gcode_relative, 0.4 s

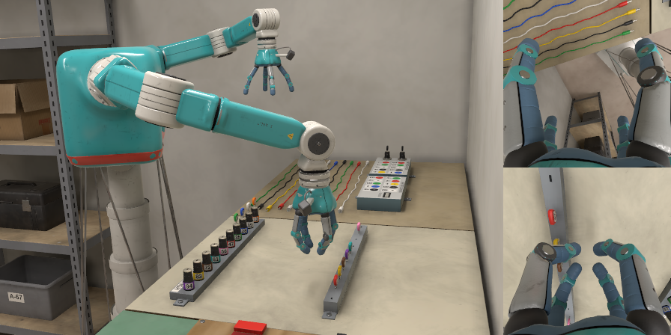R 425 -596 92, -1 0 -100, -33 94 0, 25, tips 0 -19 123, 19 0 123, 0 19 123, -19 0 123. L 459 108 342, 0 0 -100, 0 -100 0, 126, tips 0 73 123, 73 0 123, 0 -73 123, -73 0 123. Base. Camera 185 -1582 498, 12 97 -23, 99 -13 -5

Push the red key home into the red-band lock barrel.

T1 G91 G1 X22.2 Y-46.6 Z-15.8 A0.0 B0.0 C0.0 S24.6
